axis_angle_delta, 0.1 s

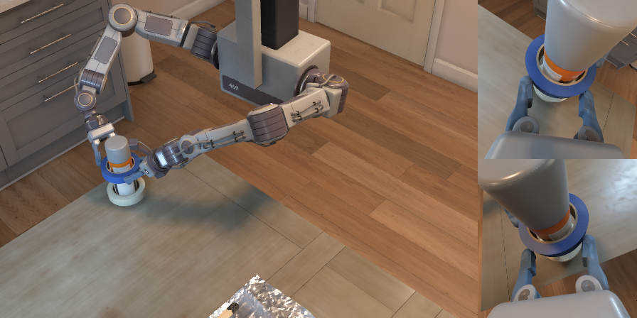R 451 -243 110, 23 75 -62, 96 -29 0, 72. L 451 -144 110, 22 -75 -62, -96 -28 0, 72. Base. Camera 1262 962 1335, -56 -49 -67, -63 77 -4

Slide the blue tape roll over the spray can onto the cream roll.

right position: -0.1 0.8 -5.2; rotation: 0.07 -0.48 0.88 0.9
left position: -0.3 -0.7 -5.1; rotation: -0.59 0.08 -0.81 0.8
